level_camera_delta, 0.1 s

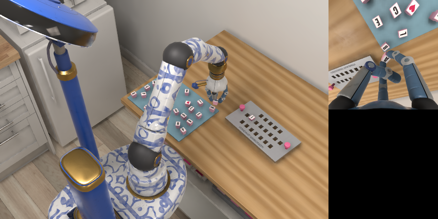R 150 1431 1251, 0 100 -1, 28 1 96, 29, tips 0 29 102, 16 10 151, -18 9 151. Base. Camera 1513, -3 76 65, 100 5 0

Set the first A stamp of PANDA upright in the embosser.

R549499462500465500485t500499499i492499497m508499498 B500500500
